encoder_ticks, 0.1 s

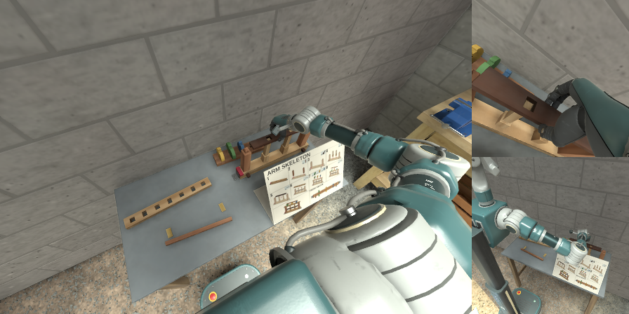R joints 14 67 -33 85 51 -35 22, 524 -450 219, 3 -4 -100, 100 -7 3, 33, tips 16 25 124, 23 72 126, 6 74 124, -10 43 56, -22 42 51. Torso joints 897. Base. Head -27 56. Camera 116 -39 866, 50 -25 -83, -45 -89 0
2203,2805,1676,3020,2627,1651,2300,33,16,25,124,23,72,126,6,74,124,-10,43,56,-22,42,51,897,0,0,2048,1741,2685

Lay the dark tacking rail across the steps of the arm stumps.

2202,2801,1675,3015,2625,1654,2299,19,21,54,114,21,48,119,6,69,122,-10,42,56,-22,42,51,897,0,0,2048,1741,2685
